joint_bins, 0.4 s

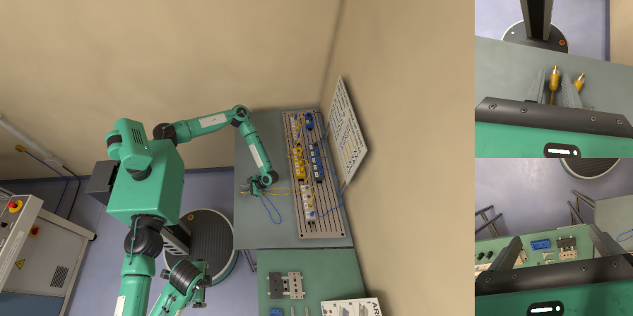R joints 97 91 -62 139 118 -112 54, 299 -387 372, 0 0 -100, 0 100 0, 110. L joints 77 29 -110 92 118 -86 58, 417 125 24, -71 0 -71, -1 100 0, 27. Torso joints 710. Base. Camera 527 -484 1298, -10 55 -83, 99 0 -12

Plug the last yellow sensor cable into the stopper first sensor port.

128 128 128 128 128 128 128 255 126 127 128 126 127 129 127 64 128 128 128 128
